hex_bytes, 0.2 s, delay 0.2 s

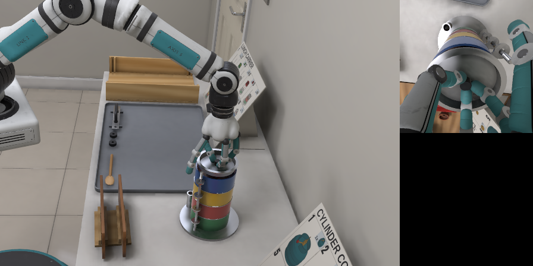R 124 777 1097, 4 100 -4, 78 -5 -62, 13, tips 0 -14 144, 89 -29 145, 8 11 145, -9 13 145, -89 -29 145. Base. Camera 997, 5 53 85, 100 -9 0

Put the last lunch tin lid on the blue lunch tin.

8007F786B81D807802FFF800800800800800800800800800800800800800800800800800800
